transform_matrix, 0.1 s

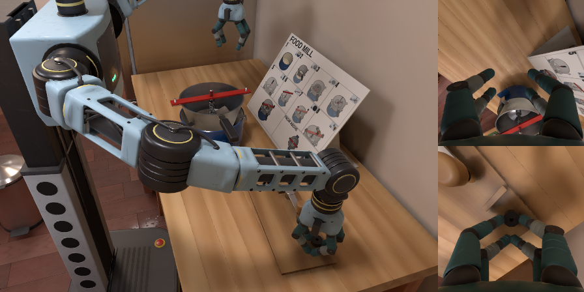R 571 -400 34, 0 0 -100, 82 -58 0, 20, tips 18 -17 131, 19 19 131, -19 5 127, -19 -7 128. L 462 286 235, 0 0 -100, 88 -48 0, 52, tips 19 34 131, 19 -34 131, -19 -34 131, -19 34 131. Base. Camera 319 -849 680, 7 79 -61, 100 -9 0
right matrix: 0.579 0.815 -0.001 0.571 0.815 -0.579 0.002 -0.400 0.002 -0.002 -1.000 0.034; gripper: 0.020; thumb: 0.018 -0.017 0.131; index: 0.019 0.019 0.131; middle: -0.019 0.005 0.127; ring: -0.019 -0.007 0.128
left matrix: 0.476 0.879 -0.003 0.462 0.879 -0.476 0.002 0.286 0.000 -0.004 -1.000 0.235; gripper: 0.052; thumb: 0.019 0.034 0.131; index: 0.019 -0.034 0.131; middle: -0.019 -0.034 0.131; ring: -0.019 0.034 0.131
base: 0.000 0.000 0.000

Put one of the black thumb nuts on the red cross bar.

right matrix: 0.580 0.815 -0.002 0.562 0.815 -0.580 0.003 -0.361 0.001 -0.003 -1.000 0.082; gripper: 0.005; thumb: 0.018 -0.004 0.125; index: 0.019 -0.002 0.123; middle: -0.019 -0.004 0.123; ring: -0.019 0.001 0.124
left matrix: 0.476 0.879 -0.003 0.461 0.879 -0.476 0.000 0.286 -0.001 -0.003 -1.000 0.235; thumb: 0.019 0.035 0.131
